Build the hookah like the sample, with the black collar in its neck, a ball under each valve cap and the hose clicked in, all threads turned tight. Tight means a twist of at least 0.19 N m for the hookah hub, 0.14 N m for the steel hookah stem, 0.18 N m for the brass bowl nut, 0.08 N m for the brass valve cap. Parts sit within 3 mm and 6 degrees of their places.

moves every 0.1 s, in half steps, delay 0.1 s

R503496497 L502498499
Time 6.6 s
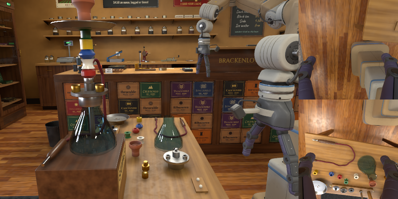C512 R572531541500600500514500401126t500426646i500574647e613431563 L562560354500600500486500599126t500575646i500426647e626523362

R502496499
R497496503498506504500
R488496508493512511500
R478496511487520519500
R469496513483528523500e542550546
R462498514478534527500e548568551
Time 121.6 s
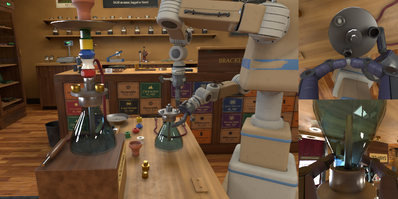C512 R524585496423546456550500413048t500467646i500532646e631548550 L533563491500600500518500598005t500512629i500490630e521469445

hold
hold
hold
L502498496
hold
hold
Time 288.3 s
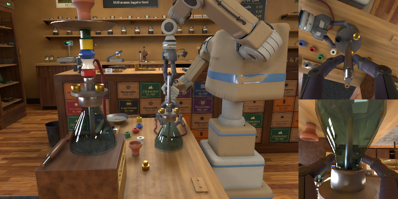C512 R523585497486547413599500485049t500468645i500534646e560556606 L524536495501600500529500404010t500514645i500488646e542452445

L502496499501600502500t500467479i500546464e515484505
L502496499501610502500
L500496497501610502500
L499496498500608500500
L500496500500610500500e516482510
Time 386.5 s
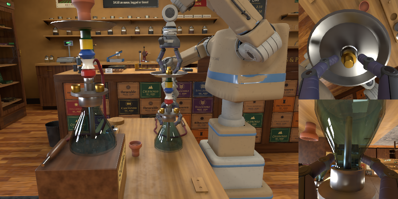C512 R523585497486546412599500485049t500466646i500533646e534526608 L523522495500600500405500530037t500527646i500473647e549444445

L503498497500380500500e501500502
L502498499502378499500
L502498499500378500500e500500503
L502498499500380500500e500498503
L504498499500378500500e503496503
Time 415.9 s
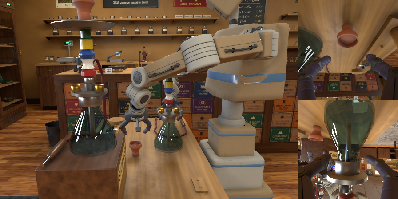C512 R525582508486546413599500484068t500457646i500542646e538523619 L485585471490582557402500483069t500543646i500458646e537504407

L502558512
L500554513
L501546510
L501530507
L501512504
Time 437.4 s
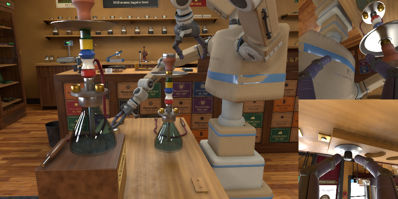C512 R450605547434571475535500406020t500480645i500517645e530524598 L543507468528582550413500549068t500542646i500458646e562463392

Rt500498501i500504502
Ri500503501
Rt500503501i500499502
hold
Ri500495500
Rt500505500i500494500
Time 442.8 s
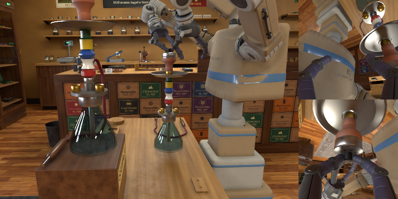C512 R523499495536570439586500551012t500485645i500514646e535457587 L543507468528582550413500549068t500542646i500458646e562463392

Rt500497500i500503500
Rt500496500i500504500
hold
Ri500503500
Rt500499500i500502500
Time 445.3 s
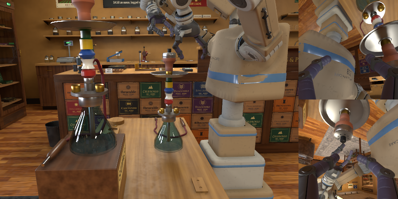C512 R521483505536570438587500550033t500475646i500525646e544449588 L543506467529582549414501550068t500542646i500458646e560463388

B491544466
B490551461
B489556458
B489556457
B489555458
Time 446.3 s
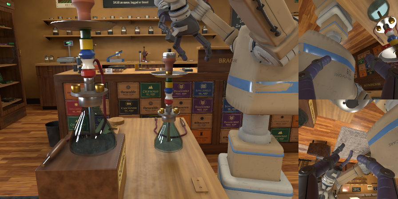C512 R527483477519570432596500527033t500475646i500525646e570449554 L539507435541582541429500570068t500542646i500458646e536462357

hold
hold
hold
hold
hold
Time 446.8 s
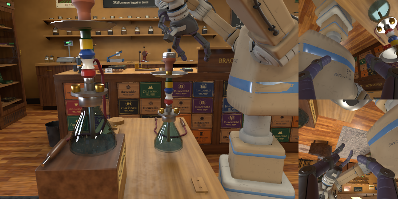C512 R527483477519570431596500526033t500475646i500525646e570449553 L538507434541582540429500571068t500542646i500458646e536463356

hold
hold
R498508528505504503500
R493520556514508507500
R488534584522512510500
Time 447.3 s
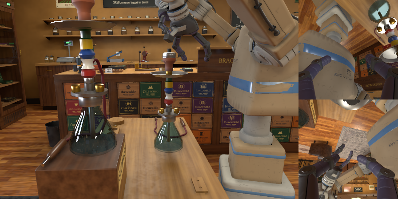C512 R527484478518571432597500525033t500475646i500525646e571449554 L538507434541582540429500571068t500542646i500458646e536463356

R483546601528514511500
R481556611530514511500
R482564612533512511500
R484572608533510511500
R486578601535510510500
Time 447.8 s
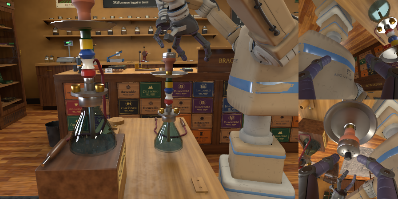C512 R521499507502587451599505514033t500475646i500525646e579444561 L538507434541582540429500571068t500542646i500458646e536463356

R487586595535508507500
R486588591535506507500
R489594588535506507500e475528511 L503498500
R490594584534506506500e467542520
R490600584534504506500e462550520
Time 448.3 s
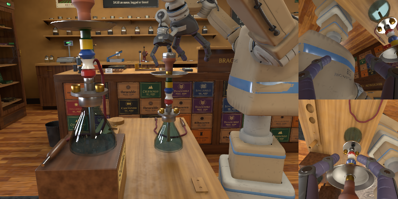C512 R517523531494598479599508510033t500475646i500525646e576449564 L538507434541582540429500571068t500542646i500458646e536463356

R489600583534504506500e460550515
R492600580535504504500e459558514
R492600577535504504500e460560508
R492602577535504504500e459566504
R491604579537504503500e456572498
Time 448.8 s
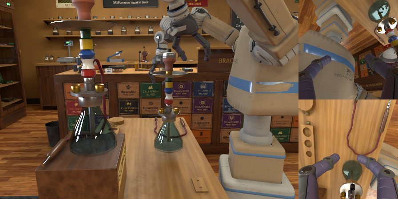C512 R514549553491599508599508509034t500475646i500525646e567463568 L538507434541582540429500571068t500542646i500458646e536463356

R492604577537504503500e456570488
R494606576539504503500e455580481
R495604575541504502500e454594474
R497606576544506499500e452612459
R498600572547510497500e454624440 Le498498504
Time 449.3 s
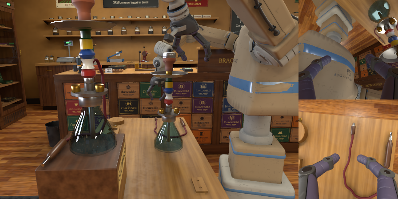C512 R512574573491592538599506508034t500475646i500525646e558479565 L538507434541582540429500571068t500542646i500458646e536463356

R500594565549512495500e466638424
R503574550541510496500e481632425
R504552533530508498500e495608433
R506526516518504500500
R504508505
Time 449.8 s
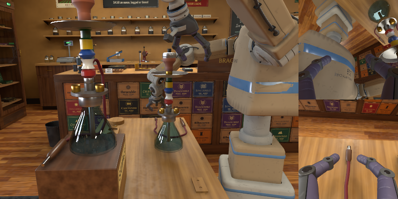C512 R512595589500573569600499501034t500475646i500525646e551510549 L538507434541582540429500571068t500542646i500458646e536463356

R503500500501500502500
hold
hold
R504498499
hold
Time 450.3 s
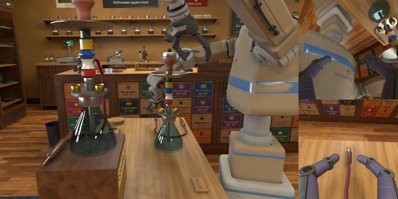C512 R512596590500571571600500500034t500475646i500525646e551513547 L538507434541582540429500571068t500542646i500458646e536462356

hold
Re506516508
Re509522513
Re509524513
Re509520511
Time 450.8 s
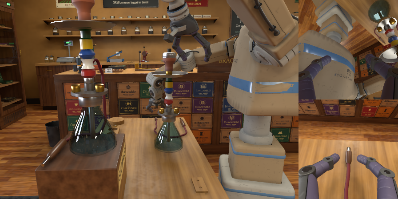C512 R511596590500571571600500500034t500475646i500525646e553516549 L538507434541582540429500571068t500542646i500458646e536463356

Re509520511
Re509520508
Re509518511
Re509518511
Re510520512
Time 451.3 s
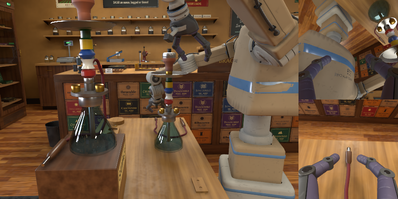C512 R512596590500571571600500500034t500475646i500525646e555520553 L538507434541582540429500571068t500542646i500458646e536463356

R503498500e512520511
R502516506e511522507
R506538513
R506552516
R503550516
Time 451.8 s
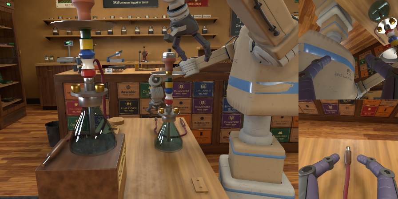C512 R512603592500571571600499500034t500475646i500525646e558526554 L538507434541582540429500571068t500542646i500458646e536463356

R503544513
R502532509
R502516506
R503504503
hold
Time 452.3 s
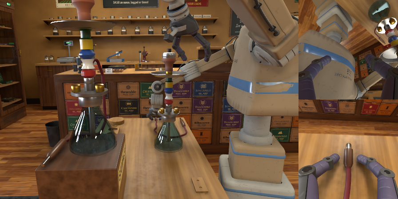C512 R512611594500571571600500500034t500475646i500525646e559530551 L538507434541582540429500571068t500542646i500458646e536463356

hold
hold
hold
R504494499
hold
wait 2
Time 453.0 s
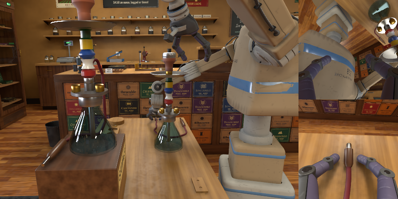C512 R512611594500571571600500500034t500475646i500525646e559530551 L538507434541582540429500571068t500542646i500458646e536463356

Rt500504500i500495500
R504496499
Rt500504500
Rt500504500i500495500
Rt500504500i500495500
Rt500504500
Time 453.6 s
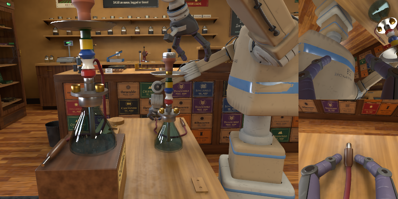C512 R512611594500571571600500500020t500481646i500518646e559530551 L538507434541582540429500571068t500542646i500458646e536463356

Rt500504500i500495500
Rt500504500i500495500
Rt500499500i500499500
Rt500510496i500483493
Rt500524487i500465479
Rt500535478i500453464
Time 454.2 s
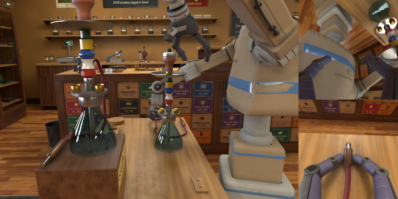C512 R512611594500571571600500500014t500483646i500515647e559530551 L538507434541582540429500571068t500542646i500458646e536463356

hold
hold
hold
Rt500532480e494496484
Re489494472
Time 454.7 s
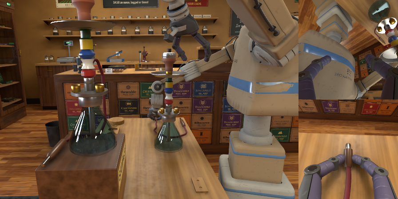C512 R512611594500571571600500500010t500486644i500513646e559530551 L538507434541582540429500571068t500542646i500458646e536463356

Re489496465
R504486499e490492479
R504464499e493478511
R506444500e494464536
R505436503e494460539
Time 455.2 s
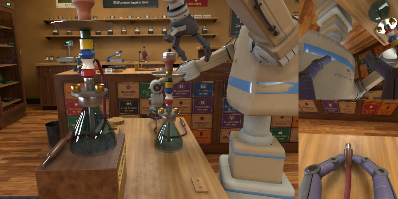C512 R512608594500571571600500501010t500486644i500513646e557527548 L538507434541582540429500571068t500542646i500458646e536462356

R506436500498500501500e497460539
R498436494498494510500e497446542
R498442491494490518500e501426554
R507458489491484526500e516428571
R509470479484480534500e534440584
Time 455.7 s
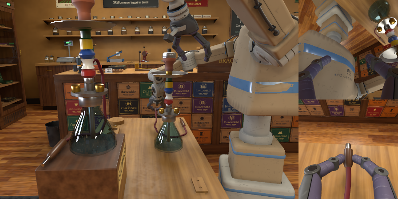C512 R511592593489572569599509506010t500486644i500513646e558509566 L538506434541582540429500571068t500542646i500458646e536463356

R508474467477476541500e553454594
R504470455471474543500e566464593
R505470444464474541500e582482590
R505464435459476538500
R508462430455480530500
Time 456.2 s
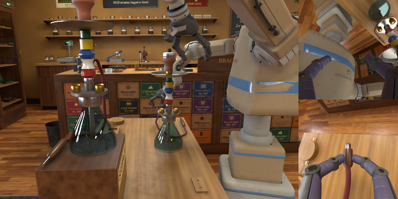C512 R511586583454574548588543519010t500486644i500513646e571502585 L538507434541582540429500571068t500542646i500458646e536463356

R508458423451482523500
R508456417448484513500
R510456416447488506500
R510456416449490496500
R510456416451490489500
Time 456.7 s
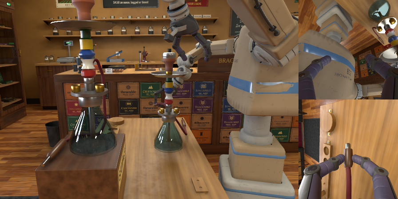C512 R514576561437578505578562504010t500486644i500513646e590499598 L538506434541582540429500571068t500542646i500458646e536463356

R510456416453490482500
R511458417456490479500e489476496
R511456417458490475500
R511456417461490473500
R511458417464488470500
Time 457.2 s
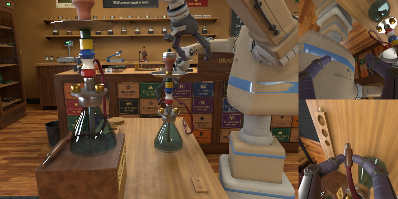C512 R517566539453583469588546489010t500486644i500513646e588493597 L538506434541582540429500571068t500542646i500458646e536462356

R512458419466486469500
R514458417467484468500
R514458417467482468500
R514460417469482466500
R515466425473482471500
